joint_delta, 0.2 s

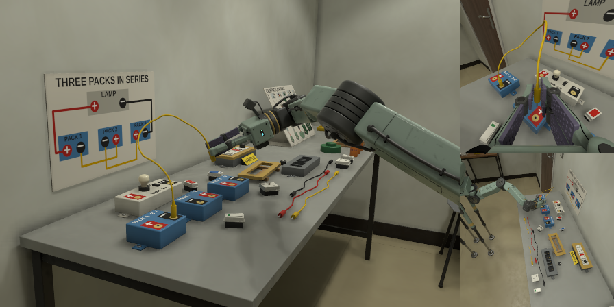R joints 7 117 116 64 119 99 -105, 908 -231 165, 69 60 -39, 66 -75 2, 12. Torso joints 530. Base. Camera 404 722 388, 43 -88 -21, -90 -44 2

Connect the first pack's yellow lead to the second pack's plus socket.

R475492534617608499429488 T499 B500500500
